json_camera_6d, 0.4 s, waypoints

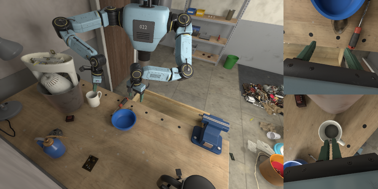R -316 -38 850, -32 74 59, -33 -67 66, 9. L -40 18 848, -4 72 70, -83 -42 38, 80. Camera 882, 5 -71 -70
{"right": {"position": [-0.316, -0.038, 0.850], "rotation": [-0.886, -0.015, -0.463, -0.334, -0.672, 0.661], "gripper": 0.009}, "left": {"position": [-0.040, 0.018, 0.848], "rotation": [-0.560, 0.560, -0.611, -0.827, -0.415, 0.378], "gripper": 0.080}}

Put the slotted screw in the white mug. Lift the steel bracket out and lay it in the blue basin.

{"right": {"position": [-0.336, -0.001, 0.881], "rotation": [-0.886, -0.014, -0.464, -0.335, -0.672, 0.660], "gripper": 0.007}, "left": {"position": [-0.040, 0.019, 0.848], "rotation": [-0.560, 0.560, -0.611, -0.827, -0.415, 0.378], "gripper": 0.080}}
